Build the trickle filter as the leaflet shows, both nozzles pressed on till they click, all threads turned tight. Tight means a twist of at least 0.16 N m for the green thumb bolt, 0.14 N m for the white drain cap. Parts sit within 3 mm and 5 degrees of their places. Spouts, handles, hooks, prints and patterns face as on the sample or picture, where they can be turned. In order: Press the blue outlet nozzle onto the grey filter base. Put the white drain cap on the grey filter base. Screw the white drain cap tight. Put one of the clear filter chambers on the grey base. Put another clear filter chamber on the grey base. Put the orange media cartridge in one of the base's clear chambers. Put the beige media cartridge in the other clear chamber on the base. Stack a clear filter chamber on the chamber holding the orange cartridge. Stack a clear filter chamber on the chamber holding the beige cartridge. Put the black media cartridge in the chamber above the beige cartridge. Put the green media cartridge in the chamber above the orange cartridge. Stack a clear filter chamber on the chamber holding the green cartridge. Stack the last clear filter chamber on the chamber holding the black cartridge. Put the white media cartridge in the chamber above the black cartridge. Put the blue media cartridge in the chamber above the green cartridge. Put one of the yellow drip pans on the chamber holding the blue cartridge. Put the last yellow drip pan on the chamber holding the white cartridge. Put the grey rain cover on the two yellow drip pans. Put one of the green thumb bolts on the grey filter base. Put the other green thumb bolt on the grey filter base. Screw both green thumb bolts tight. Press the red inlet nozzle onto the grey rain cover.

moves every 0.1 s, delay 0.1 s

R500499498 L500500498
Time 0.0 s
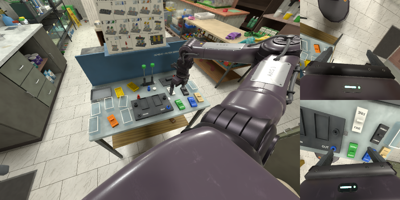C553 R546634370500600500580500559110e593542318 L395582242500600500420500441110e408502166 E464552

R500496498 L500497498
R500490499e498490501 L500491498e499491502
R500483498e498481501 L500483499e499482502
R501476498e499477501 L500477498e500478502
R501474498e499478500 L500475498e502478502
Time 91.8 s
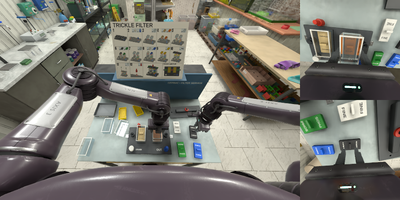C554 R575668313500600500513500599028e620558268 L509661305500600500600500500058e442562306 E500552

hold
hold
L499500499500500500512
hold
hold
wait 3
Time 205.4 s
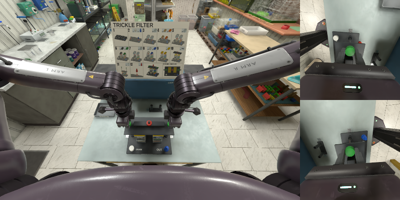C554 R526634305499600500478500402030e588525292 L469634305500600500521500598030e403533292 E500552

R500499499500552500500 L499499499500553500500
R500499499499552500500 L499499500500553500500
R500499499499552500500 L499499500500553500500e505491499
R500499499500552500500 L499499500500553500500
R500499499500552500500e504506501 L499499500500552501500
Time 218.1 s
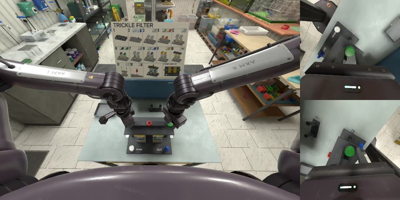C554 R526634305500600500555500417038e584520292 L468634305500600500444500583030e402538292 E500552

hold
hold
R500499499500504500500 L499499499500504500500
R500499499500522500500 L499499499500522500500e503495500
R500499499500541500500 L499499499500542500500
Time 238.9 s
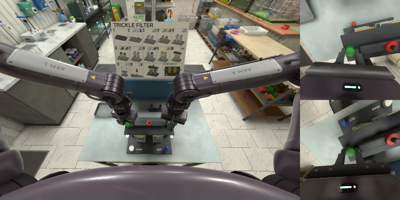C554 R526635305500600500412500548030e592534294 L469635305500600500588500452030e409522291 E500552

R500499499500551500500 L499499499500552500500
R500499499500551500500e503507500 L499499499500552500500e502499501
R500499499500550500500 L499499499500550500500e499503501
R500499499500542500500 L499499499500542500500
R500499499500533500500 L499499499500533500500
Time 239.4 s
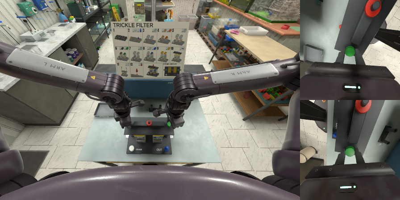C554 R526635305500600500483500599030e593538294 L468634305500600500517500401030e409523290 E500552

R500499499500529500500 L499500499500530500500
R500500499500529500500e498496500 L499500499500529501500
R500500499500529500500e496490500 L500500499500529500500e500505502
R499500499500529500500 L500500499500530500500
R499500499500529500500 L499500499500529500500
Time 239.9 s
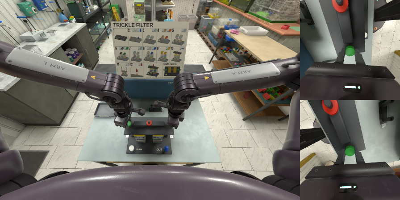C554 R526635305500600500535500594030e593537295 L468634306500600500464500407030e409522291 E500552

R500500499500527500500 L500500499500527500500
R500500499500517500500e499501501 L500500499500518500500
hold
hold
hold
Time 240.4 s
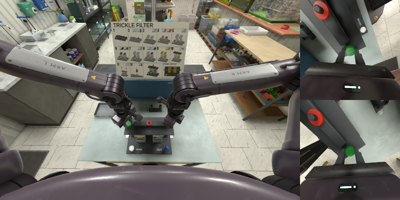C554 R526635305500600500556500583030e593538295 L468635306499600500442500418029e410521290 E500552

R500500499500502500512 L500500498500501500512
hold
hold
hold
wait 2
R500494498 L500494499
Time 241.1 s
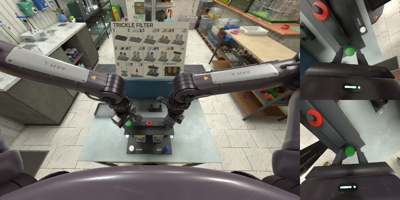C554 R526635305500600500558500582042e593538294 L468635305499600500442500419041e410521290 E500552

R500485498e501489496 L500484499500499500500
R504480499e505484492 L501480500500495500490
R512481498e512484487 L501483502499489500500
R524486498500500500538e520489481 L501489507498485500500
R536492499e529497475 L502494514497483501500
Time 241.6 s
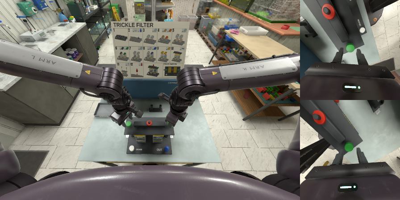C554 R530627305500600501558500582042e599531288 L469627307500600499451499413041e409518288 E500552

R545495500e535504469 L504497517497482501500
R549496500e537508464 L505499518498481501500
R547496499e532510464 L504500516498481501500
R541496498e526511467 L502500515498482501500
R533498498e519511474 L501502515498482501500
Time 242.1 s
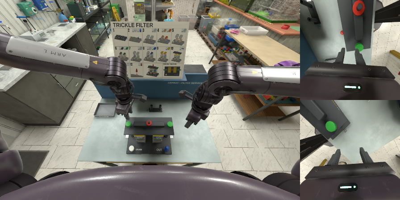C554 R554624305499600500558500582076e617535268 L470626316499600493485493401031e411521291 E500552

R524503499e512509483 L502504514498482501500
R514507499 L502505513498482502500
R505508500 L502507512497482502500
R501506499 L503508511497482502500
L503509510498483502500
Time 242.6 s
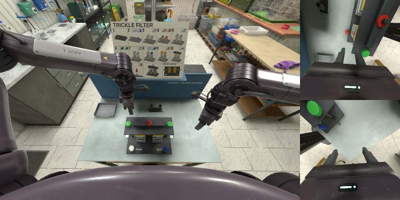C554 R564627305499600500558500582080e621539263 L472629324499599488520488403031e416526296 E500552

L503510508498483502500
L503511507498482503500
L503513506498482503500
L503514506498482503500
L503516505498482503500
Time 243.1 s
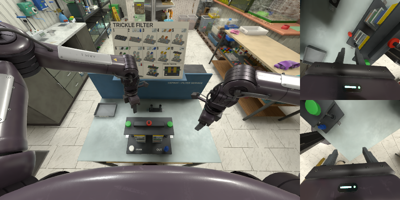C554 R564627305500600500558500582080e621539263 L474636329499599483552486416031e421533301 E500552

L503517503498482503500
L503517502498483503500
L503518501498483504500
L502518500498482504500
R499499499 L502518499498482504500
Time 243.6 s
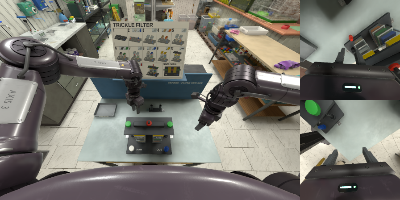C554 R564627305500600500558500582080e621539263 L476646331499598478579487439031e426543304 E500552

L501518499498483504500
L501518497498483504500
L501518496498482505500
L500518495498482505500
L500517494498483505500
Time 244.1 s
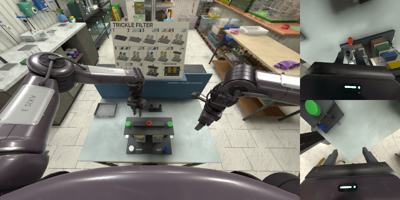C554 R564627305500600500558500582080e621539263 L478656330499596473595493471031e429552305 E500552

L499516494498485504500
L499515494498486504500
L499512495499489504500
L499509495499492503500
L499506496500496501500
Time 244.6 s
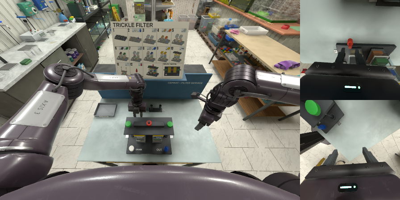C554 R564627305500600500558500582080e621539263 L478664328499595469600500496031e431559306 E500552

L499504497500498500500
hold
hold
hold
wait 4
R497499499 L498499498
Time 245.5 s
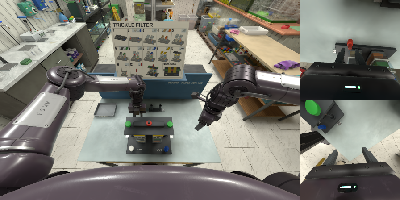C554 R564627305500600500558500582080e621539263 L478666327499595469600501499031e431560306 E500552

hold
hold
hold
hold
L499509496
L499519493
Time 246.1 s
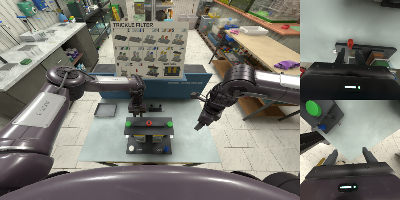C554 R563627305500600500558500582080e621539263 L477666327499595469600500499031e431561305 E500552

L499522492
L499520492
L499516493
L499510496
L499504497
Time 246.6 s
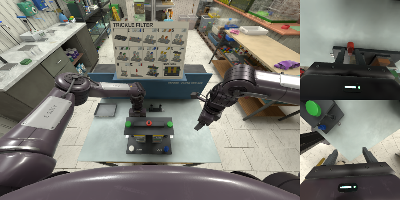C554 R563627305500600500558500582080e621539263 L477677324499595469600501499031e432567305 E500552

L499501498
hold
L499499499500500499468
hold
hold
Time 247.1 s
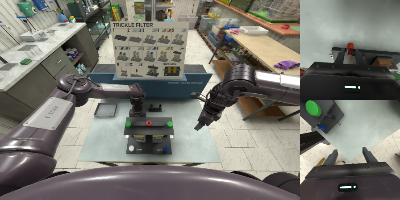C554 R563627305500600500558500582080e621539263 L477678324500595469600500499031e432568305 E500552

hold
hold
hold
hold
hold
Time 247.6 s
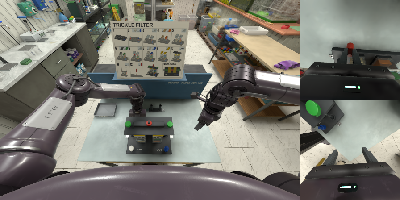C554 R563627305500600500558500582080e621539263 L477678324500595469600500499014e432568305 E500552

L499498499
L499489499
L500477499501498500500
L501465500501494500500
L503456502501490500500e488476501
L506451504500489500500
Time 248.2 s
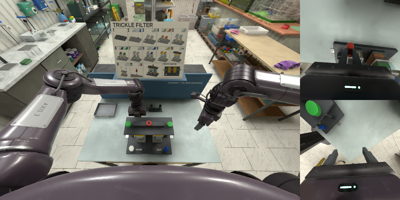C554 R563628305500600500558500582080e621539263 L479664324503596471600500508014e426560305 E500552

L509450505500489500500e495471500
L510450502500488500500e496468498
L511449498500488501500e496466496
L512450492500488500500e497469495
L513452486500488500500e496469493
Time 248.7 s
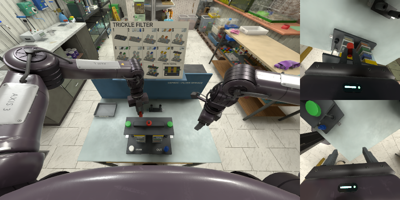C554 R563627305500600500558500582080e621539263 L485636325509596473595500530014e422542302 E500552

L513455480500488500500e493474492
L513457475499488499500e491476490
L513460472499489499500e492476489
L513464471499489500500e492483491
L512472473499489500500
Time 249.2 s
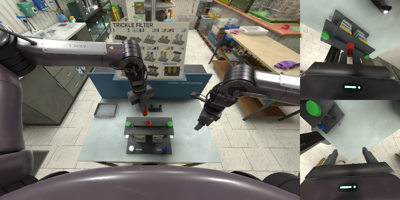C554 R563627305500600500558500582080e621539264 L493613312515596475586500551014e416528297 E500552

L510483477499490499500
L506499484499491499500
L503512492499492499500
L501515496
L499511498
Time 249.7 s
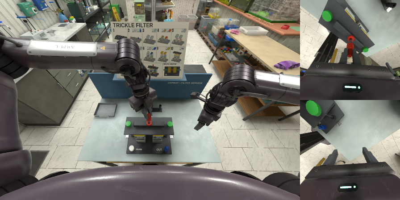C554 R563627305500600500558500582080e621539264 L497613305520595476577500563014e413532297 E500552

L499505499500500500500
hold
hold
hold
hold
hold
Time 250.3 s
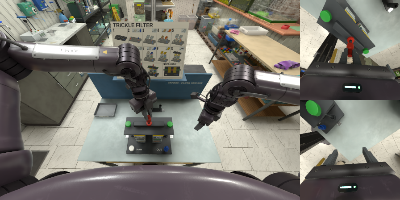C554 R563627305500600500558500582080e621539264 L497614305520595476577500563014e413532297 E500552

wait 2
L499503498
L500507498
L500509499
L499508499
L498507499
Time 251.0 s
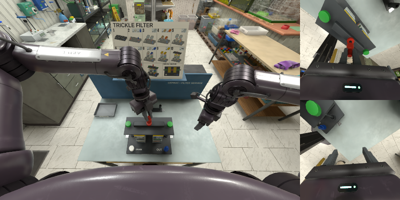C554 R563627305500600500558500582080e621539264 L497617305520595476578500563014e414534298 E500552

L498506499
L499503499
hold
hold
L499500499
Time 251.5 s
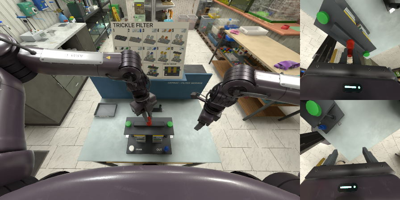C554 R563627305500600500558500582080e621539264 L497619305520595476578500563014e414535298 E500552

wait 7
L499499499500500500516
hold
hold
hold
hold
hold
hold
L499501498502500501500
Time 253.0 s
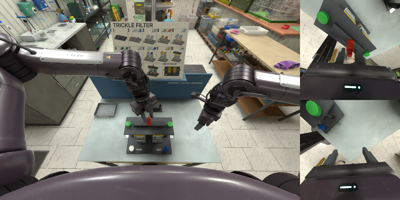C554 R563627305500600500558500582080e621539264 L497619305519595476578500563030e414535298 E500552

L499502498505500503500
L499501499508500506500
L499500499510499509500
L499500498511500509500
L499500498511500508500e522483500
